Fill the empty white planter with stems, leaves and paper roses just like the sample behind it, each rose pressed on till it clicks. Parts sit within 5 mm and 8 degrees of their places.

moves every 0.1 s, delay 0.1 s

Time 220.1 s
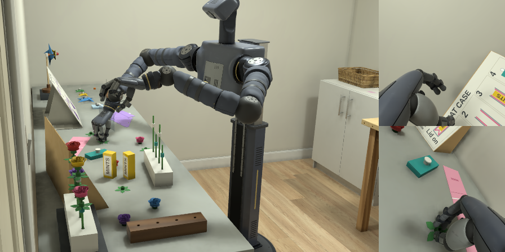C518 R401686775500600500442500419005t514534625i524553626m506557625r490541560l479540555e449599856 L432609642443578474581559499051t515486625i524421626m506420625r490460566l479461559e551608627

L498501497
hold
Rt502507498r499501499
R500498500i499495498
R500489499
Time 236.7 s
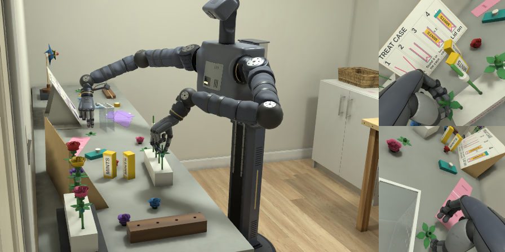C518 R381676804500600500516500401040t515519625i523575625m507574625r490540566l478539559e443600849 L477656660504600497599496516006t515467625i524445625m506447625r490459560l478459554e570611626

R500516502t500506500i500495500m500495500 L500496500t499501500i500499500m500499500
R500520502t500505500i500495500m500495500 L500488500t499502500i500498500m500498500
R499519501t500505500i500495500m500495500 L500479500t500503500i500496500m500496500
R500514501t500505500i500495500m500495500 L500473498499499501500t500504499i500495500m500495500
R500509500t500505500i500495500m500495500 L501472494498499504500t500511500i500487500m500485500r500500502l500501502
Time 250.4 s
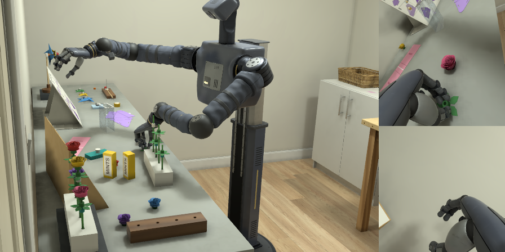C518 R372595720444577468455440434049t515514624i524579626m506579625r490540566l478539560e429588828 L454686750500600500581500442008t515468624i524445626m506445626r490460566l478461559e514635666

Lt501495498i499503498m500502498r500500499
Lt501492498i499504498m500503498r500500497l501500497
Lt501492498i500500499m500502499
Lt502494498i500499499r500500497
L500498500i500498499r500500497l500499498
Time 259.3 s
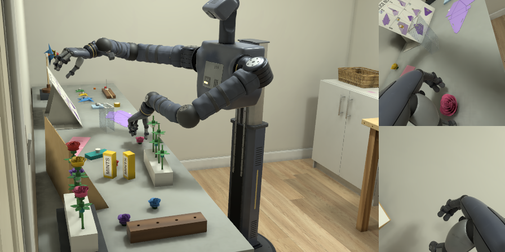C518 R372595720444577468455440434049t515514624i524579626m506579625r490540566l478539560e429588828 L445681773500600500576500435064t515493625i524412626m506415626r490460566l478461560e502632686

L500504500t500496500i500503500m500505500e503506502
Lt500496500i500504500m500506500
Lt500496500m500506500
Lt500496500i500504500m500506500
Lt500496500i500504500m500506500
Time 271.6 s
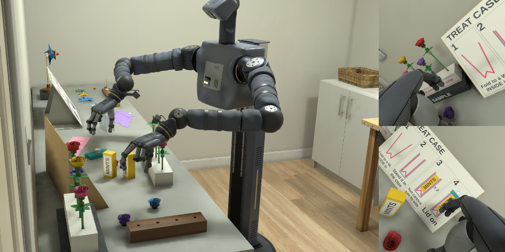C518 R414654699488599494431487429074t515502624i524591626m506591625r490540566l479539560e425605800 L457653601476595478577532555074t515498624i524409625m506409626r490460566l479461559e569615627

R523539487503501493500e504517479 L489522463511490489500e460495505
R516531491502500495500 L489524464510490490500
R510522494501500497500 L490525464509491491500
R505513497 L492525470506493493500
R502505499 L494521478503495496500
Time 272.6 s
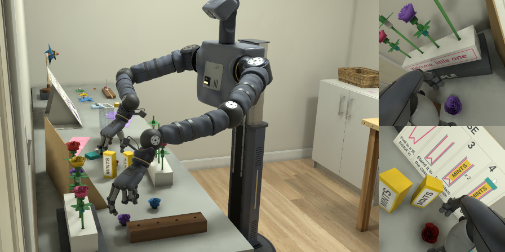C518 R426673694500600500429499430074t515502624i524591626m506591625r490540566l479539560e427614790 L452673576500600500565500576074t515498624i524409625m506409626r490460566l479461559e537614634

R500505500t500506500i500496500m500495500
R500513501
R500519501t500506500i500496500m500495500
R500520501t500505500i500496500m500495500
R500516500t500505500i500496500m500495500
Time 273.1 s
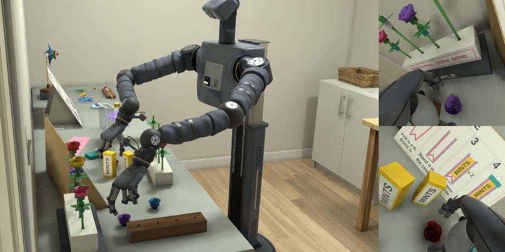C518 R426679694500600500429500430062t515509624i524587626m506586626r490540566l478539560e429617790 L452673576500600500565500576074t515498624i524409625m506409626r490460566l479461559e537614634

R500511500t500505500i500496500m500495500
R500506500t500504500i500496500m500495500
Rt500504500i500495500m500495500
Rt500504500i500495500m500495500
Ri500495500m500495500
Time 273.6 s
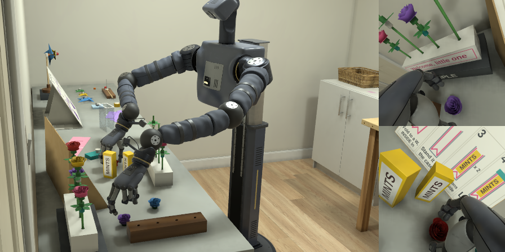C518 R425683694499600500429499430048t515515624i524580626m506578626r490540566l479539560e429619790 L452673576500600500565500576074t515498624i524409625m506409626r490460566l479461559e537614634

Rt500504500i500495500m500495500
Ri500495500m500495500
Rt500499500i500494500m500499500
Ri500494500
Rt500502500i500499500m500498499
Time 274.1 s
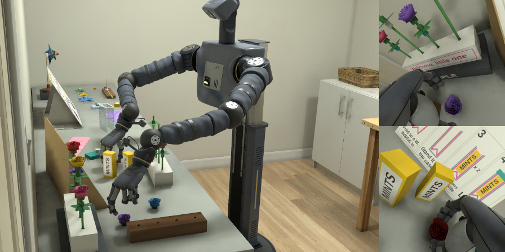C518 R425683694499600500429499430041t515516624i524572626m506573626r490540566l478539560e429619790 L452673576500600500565500576074t515498624i524409625m506409626r490460566l479461559e537614634

Rt500504499r500500499l500500499
Rt500505500m500498500r500500498
Rl501500498
Ri500498499r500500498
R500493501
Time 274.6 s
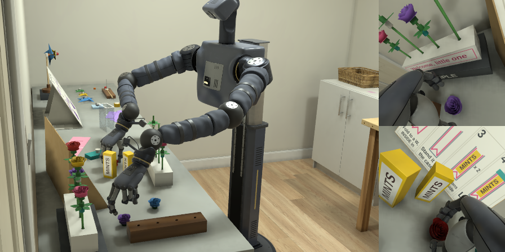C518 R425683694499600500429499430040t515518625i524573626m506573626r490540564l479539558e429619790 L452673576500600500565500576074t515498624i524409625m506409626r490460566l479461559e537614634

R500483502500499500500m500497499e495487503
R502471508500496500500
R505461516500493500500
R508456524500489499500
R511455530500486499500
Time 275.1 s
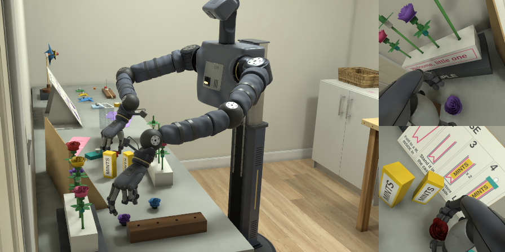C518 R426669699499600499434499425039t515518625i524572625m506572625r490540563l479539557e426610799 L452673576500600500565500576074t515498624i524409625m506409626r490460566l479461559e537614634

R515455531500485500500
R518456529501484500500e501473534
R522457525501483500500e502472531
R526458521500482499500
R529460516500483499500
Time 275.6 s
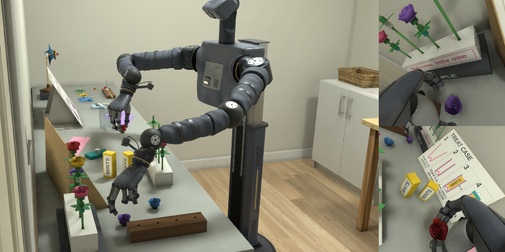C518 R435646714499600500458499409038t515518625i524572625m506571625r490540563l479539557e426596817 L452673576500600500565500576074t515498624i524409625m506409626r490460566l479461559e537614634

R531461509501484499500
R534463501501484500500
R537466493500485500500
R538470485500487499500
R538475479501488499500e493482463
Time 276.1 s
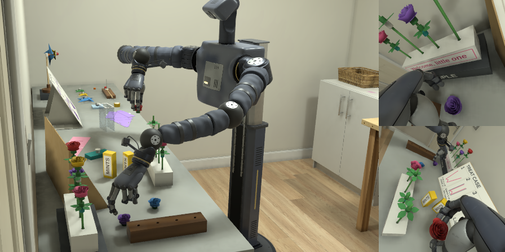C518 R453626716499600499486499401038t515518625i524571625m506571625r490540563l479539557e425588813 L452673576500600500565500576074t515498624i524409625m506409626r490460566l479461559e537614634

R532484477500490499500
R523494480500494500500
R513499488500497500500
R505500496
hold
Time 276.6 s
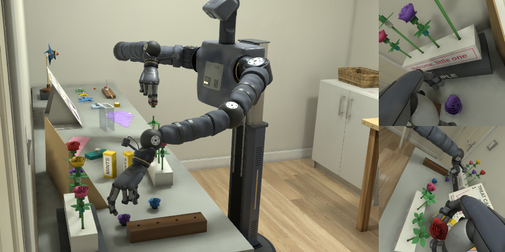C518 R466621707500600500499500400038t515518625i524571625m506571625r490540563l479539557e423584799 L452673576500600500565500576074t515498624i524409625m506409626r490460566l479461559e537614634

hold
R500502500
R499507499
R499513499
R499515500
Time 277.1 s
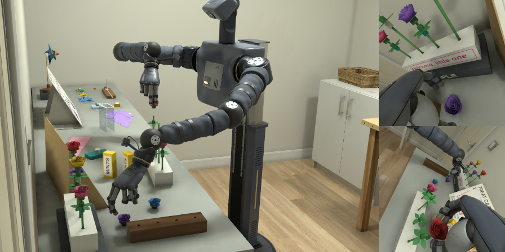C518 R466623707500600500499500400038t515518625i524571625m506571625r490540563l479539557e423586800 L452673576500600500565500576074t515498624i524409625m506409626r490460566l479461559e537614634

R499515501
R499512501
R500509500
R500506500
R500504500
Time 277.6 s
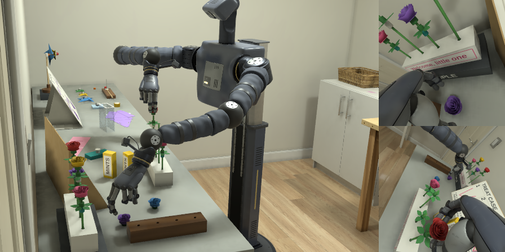C518 R466629707500600500499500400039t515518625i524572625m506571625r490540563l479539557e423589800 L452673576500600500565500576074t515498624i524409625m506409626r490460566l479461559e537614634

R500503500
R500503500
hold
hold
hold
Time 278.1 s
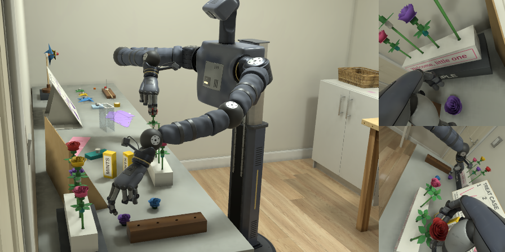C518 R466631707500600500499500400039t515517625i524572625m506572625r490540563l479539557e423590800 L452673576500600500565500576074t515498624i524409625m506409626r490460566l479461559e537614634

hold
R500501500
R500502500
R500503500
hold
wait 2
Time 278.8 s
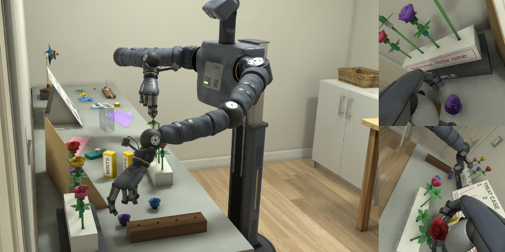C518 R466632707500600500499500400039t515517625i524572625m506572625r490540563l479539557e423591800 L452673576500600500565500576074t515498624i524409625m506409626r490460566l479461559e537614634

Rt500502500i500499500m500499500
Rt500501500i500499500m500499500
Rt500498500i500502500m500502500
Rt500497500i500503500m500503500
Rt500496500i500505500m500504500
Rt500494500i500508500m500509500r500500501l500500501
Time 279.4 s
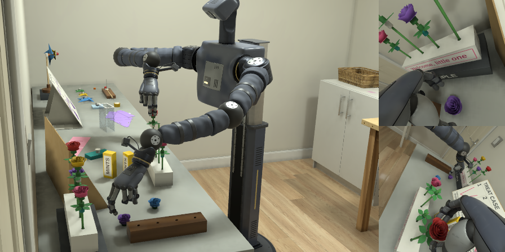C518 R466632707500600500499500400045t515514625i524575625m506575626r490540563l479539557e423590800 L452673576500600500565500576074t515498624i524409625m506409626r490460566l479461559e537614634

Rt500496500r500500502
Ri500505500l500500502
Rt500500499
Rr500500501
Rt500501500
R500499500
R500497500
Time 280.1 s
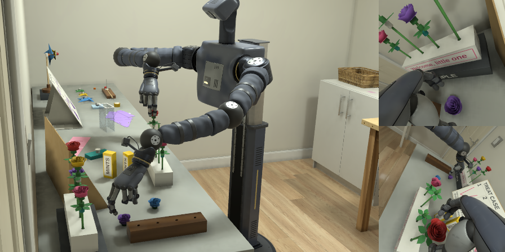C518 R466632707500600500499500400056t515511624i524582625m506582626r490540566l479539559e423590800 L452673576500600500565500576074t515498624i524409625m506409626r490460566l479461559e537614634

R501495500
R501493501
R500490501
R500489500
R500491500
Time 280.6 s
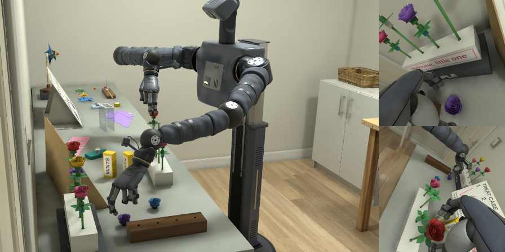C518 R466628707500600500499500400056t515512625i524582625m506583626r490540566l479539560e423588800 L452673576500600500565500576074t515498624i524409625m506409626r490460566l479461559e537614634

R500495500
R500498500
hold
hold
R499500496t500503499i499498500m500498499
R499500491t501516498i499492499m500492498r500500498l500500498
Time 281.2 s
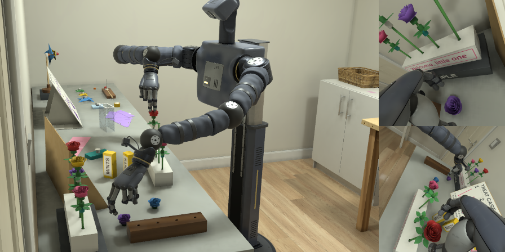C518 R466626707500600500499500400056t515512625i524582625m506583626r490540566l479539560e423588800 L452673576500600500565500576074t515498624i524409625m506409626r490460566l479461559e537614634

R498501486t500504500i500498500m500498500r500501500l501500500
R498501484t501516498i499491500m500491499r500500498l500500499
R498502485t500494501i500502501m500501501r500500501l500500501e499498489
R499503489
R499503495
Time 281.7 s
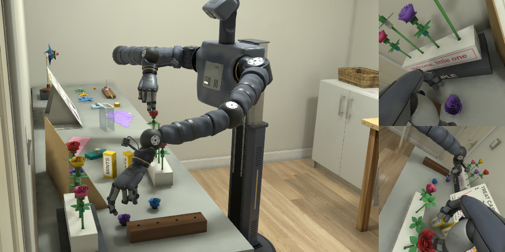C518 R465627700500600500499500400039t515522624i523576625m506576625r490540565l479539559e423587793 L452673576500600500565500576074t515498624i524409625m506409626r490460566l479461559e537614634

R500504499m500502500
R500506500t500498500
R500507500
R500508501
R500509501
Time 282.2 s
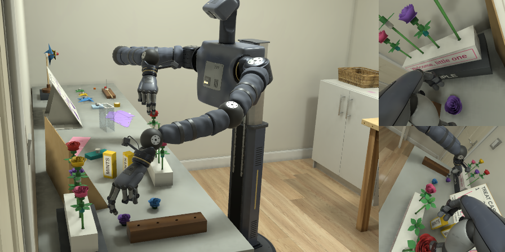C518 R465628699500600500499500400049t515515624i523579626m506579625r490540566l478539559e423588792 L452673576500600500565500576074t515498624i524409625m506409626r490460566l479461559e537614634

hold
hold
hold
R499506501
R499504501
R499503501
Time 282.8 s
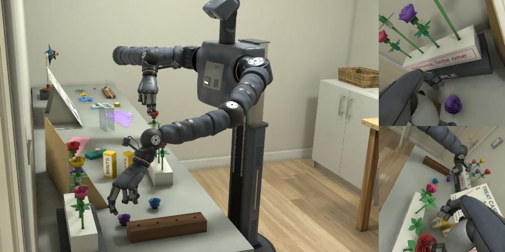C518 R465628699500600501499501400049t515514624i523579626m506579625r490540566l478539559e423588792 L452673576500600500565500576074t515498624i524409625m506409626r490460566l479461559e537614634

R499502501
R501502500
R502502500t500501500
R501502502
R499502504
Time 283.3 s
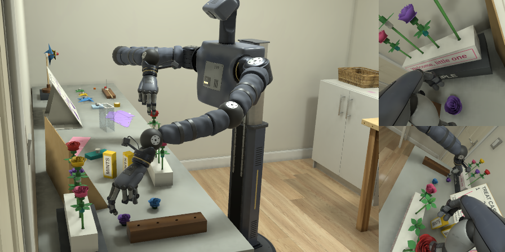C518 R465628699500600500499500400049t515515624i523579626m506579625r490540566l478539559e423588792 L452673576500600500565500576074t515498624i524409625m506409626r490460566l479461559e537614634

R496502503
R495502500
R497502497
R501502496
R504502498t499501501
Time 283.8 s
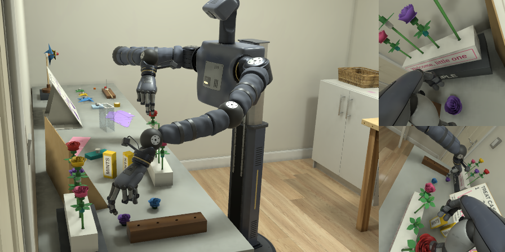C518 R464628699500600500499500400049t515515624i523579626m506579625r490540566l478539559e423588792 L452673576500600500565500576074t515498624i524409625m506409626r490460566l479461559e537614634

R505502501
hold
R501501502
R500500501t501500500
R500499500t501499500
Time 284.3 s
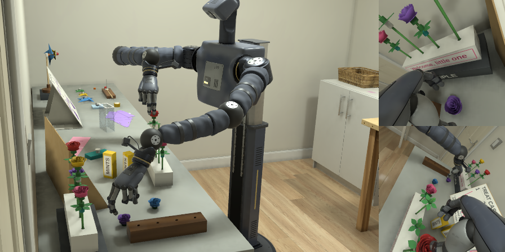C518 R465628699500600500499500400048t514516625i523579626m506579625r490540566l478539559e423588792 L452673576500600500565500576074t515498624i524409625m506409626r490460566l479461559e537614634

R500497500
R500495500t500499499
R500496501
hold
hold
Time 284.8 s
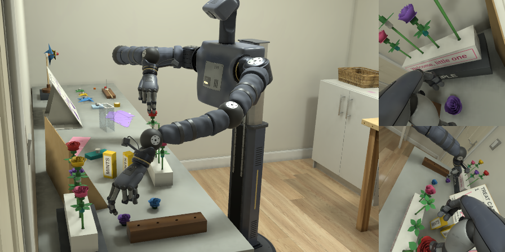C518 R465626699500600500499500400049t515515624i523579626m506579625r490540566l478539559e423587792 L452673576500600500565500576074t515498624i524409625m506409626r490460566l479461559e537614634

hold
R498491502499501500500t500492500i500508500m500509500 L499508499t500493500i500506500m500505499
R493483505498502501500t500488500i500512500m500513500 L499516499
R483483513497504502500 L499520500t500494500i500506500m500505500
R473489521496506502500m500505500 L499519500t500494500i500506500m500505500
R465496528494508504500e505501547 L499515501t500495500i500506500m500505500
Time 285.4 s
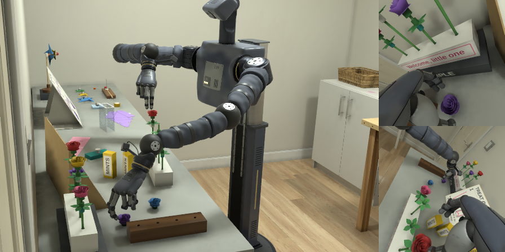C518 R460620702498600496494496400072t515504624i524590626m506591625r490540566l478539559e423586801 L452680575500600500565500576061t515491624i524415625m506414625r490460566l479461559e534617637

R460503532492509505500 L499509501t500495500i500505500m500505500e496502504
R459508534492511506500 Lt500496500i500505500m500505500
R460510533492512508500 L500500500t500496500i500505500m500504500
R460513532492513509500 Lt500496500i500505500m500505500
R460514531492513508500 Lt500496500i500504500m500504500
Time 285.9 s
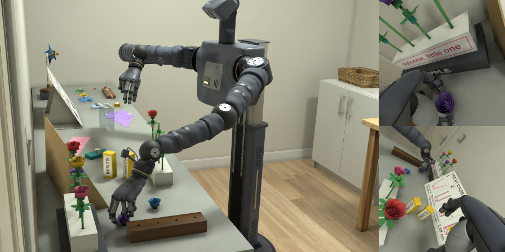C518 R438623718485597483477480405073t515503624i524591626m506591625r490540566l478539559e430591829 L452683575500600500565500576046t515484624i524424625m506422625r490460566l479461559e532617638

R461515530492514508500 Lt500497500i500504500m500504500
R461516530493515508500 Lt500497500i500504500m500504500
R461517530493515508500 Lt500501500i500499500m500504500
R461517530494515508500 Lm500504500
R461518530495515506500 Lt500497500i500501500m500499500r500500499
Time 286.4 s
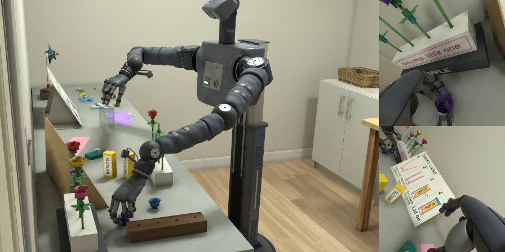C518 R415632733467591476457462418073t515503624i524591626m506591625r490540566l478539559e440595847 L452683575500600500565500576041t515483624i524426625m506427625r490460566l479461559e532617638

R460518529496515503500 Lr500499498l500500499
R459518529498516499500 Lm500499500l500499498
R459518529500516496500 Li500502500m500501500r500500498
R459519528501515493500
R459519528501515491500e497499497 Lr500500499
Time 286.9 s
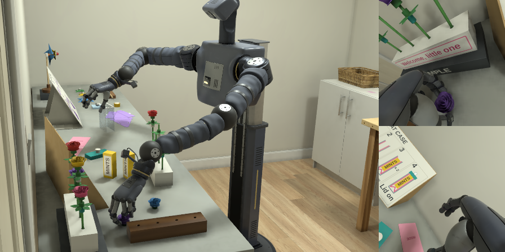C518 R392641748461590483435460435073t515503624i524591626m506591625r490540566l478539559e444597851 L451683575500600500565500576040t515482624i524427625m506426625r490460564l479460558e532617638

R460519528501515490500e495498495
R460519528501515490500
R460519527501514489500
R460520527501514489500
R459520528501513489500
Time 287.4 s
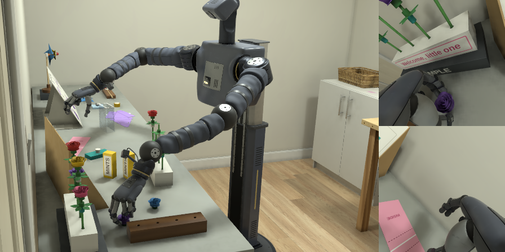C518 R370652763477597494414476455073t515503624i524591626m506591625r490540566l478539559e440597846 L452683575500600500565500576040t515481624i524427626m506427625r490459563l479460557e532617638

R459521529501513489500
R459522528501512490500 Lt501497500m500502500
R460523528501511491500
R461524528501510492500e485507473 Li500502500
R463524526501509494500e485508470
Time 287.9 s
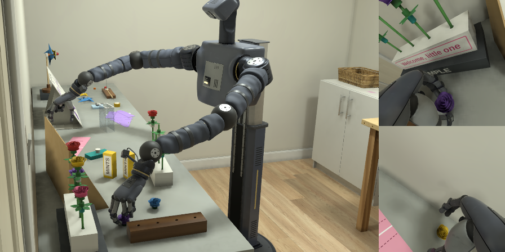C518 R351663776494600499404494473073t515503624i524591626m506591625r490540566l478539559e435601837 L451683575500600500565500576039t515481624i524427625m506427626r490459563l479460557e532617638

R471521520501507497500 L500500500t500498500
R482517514500504499500
R491509507500502501500 Lt500497500i500502500m500502500
hold
Li500502500
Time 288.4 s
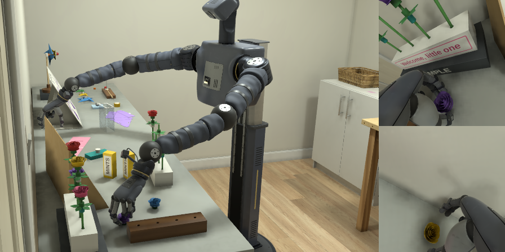C518 R337673784500600499401500484073t515503624i524591626m506591625r490540566l478539559e430605826 L451683575500600500565500576036t515479625i524429626m506429626r490459563l479460557e532617638

Lt500497499i499503499m500502499
L500498500
L500489501
L501477504500501500500i500501500
L503466513500504500500
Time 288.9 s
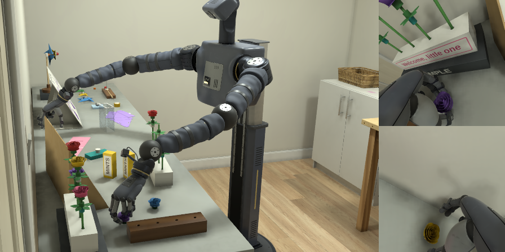C518 R337673784500600500401500484073t515503624i524591626m506591625r490540566l478539559e430605826 L451680576500600500566500576034t515479624i523430625m506430625r490459563l479460557e535616635

L506460523500506500500
L508459532500507500500
L508461538501509500500
L508464542501510500500
L509466544501511500500e522488490
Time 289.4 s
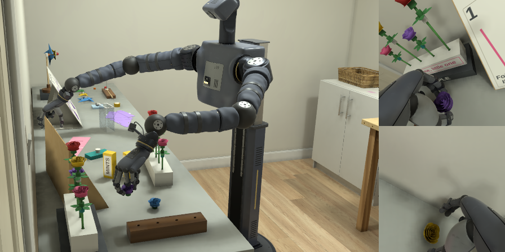C518 R338673784500600500401500484073t515503624i524591626m506591625r490540566l478539559e430605826 L454662589500600499573500568034t515479624i524430625m506430625r490459563l479460557e549612629

L509468545501511500500e519488492
L509470546501512500500e515490494
L509472548501513499500e513490495
L509472548501513499500e509490496
L510473549501513500500
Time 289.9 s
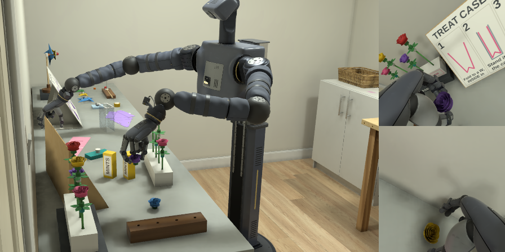C518 R338673784500600500401500484073t515503624i524591626m506591625r490540566l478539559e430605826 L457645613500600500586501551034t515479624i524430625m506430625r490459563l479460557e559606625

L510475550501513500500
L510476550500513499500
L509478550500514499500
L509480551501514500500
L510481552501513500500
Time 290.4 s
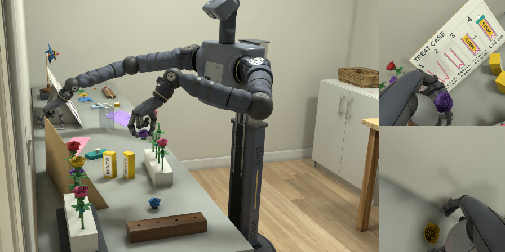C518 R337673784500600500401500484073t515503624i524591626m506591625r490540566l478539559e430605826 L462631642500600499596500526034t515479624i524430625m506430625r490459563l479460557e560602624

L511484552501512500500
L511487553501512499500
L510490554500511499500
L510494554500510500500e480496504
L510501550501509500500
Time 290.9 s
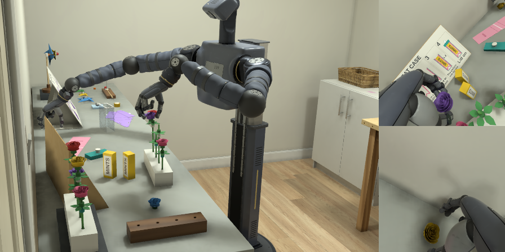C518 R338673784500600500401500484073t515503624i524591626m506591625r490540566l478539559e430605826 L467624671500600499600500505034t515479624i524430625m506430625r490459563l479460557e551601626

L509508544501508500500t499498500
L508517535500507500500
L506524527500505500500
L503526517501504499500t500498500
L502524508501503499500t501498500
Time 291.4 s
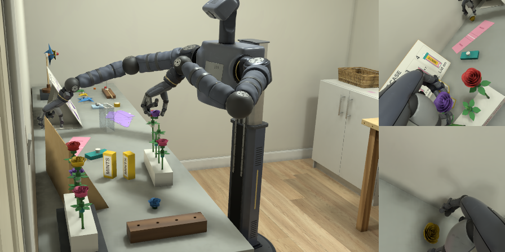C518 R337673784500600500401500484073t515503624i524591626m506591625r490540566l478539559e430605826 L470632691500600500600500492034t515478624i524430625m506430625r490459563l479460557e544606629

L501515502500502500500
hold
L500500500
hold
L500501500
L500507500
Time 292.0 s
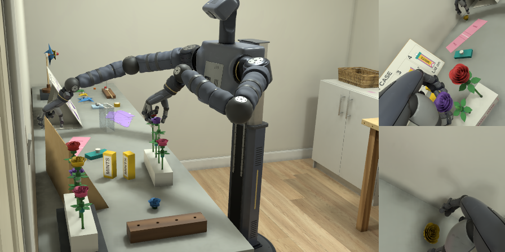C518 R337673784500600500401500484073t515503624i524591626m506591625r490540566l478539559e430605826 L470637692500600500599500490034t515478624i524430625m506430625r490459563l479460557e544608629

L499513501
L499515501
L500515501
L500512500
L500509500
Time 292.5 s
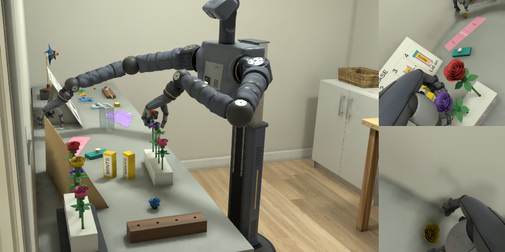C518 R337673784500600500401500484073t515503624i524591626m506591625r490540566l478539559e430605826 L470643693500600500599500490034t515479624i524430625m506430625r490459563l479460557e546612630

L500506500
L500505500
L500504500
L500503500
hold
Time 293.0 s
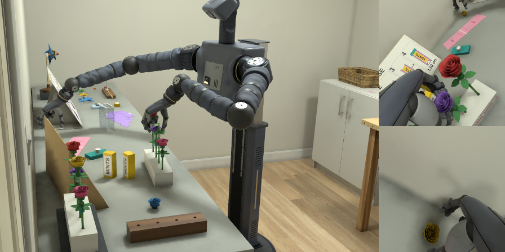C518 R337673784500600500401500484073t515503624i524591626m506591625r490540566l478539559e430605826 L469646693500600500599500490035t515479624i524430625m506429625r490459563l479460557e546614630

hold
hold
L500501500
L500502500
L501503500
L501502500
